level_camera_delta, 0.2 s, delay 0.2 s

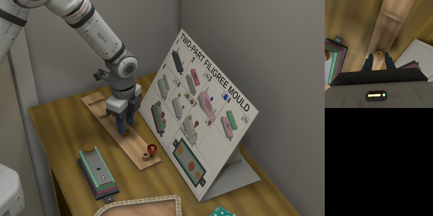R -110 1049 1163, 0 100 0, 52 0 86, 33. Base. Camera 1093, 0 65 76, 100 0 0

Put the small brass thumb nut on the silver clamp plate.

R500517499500501499500
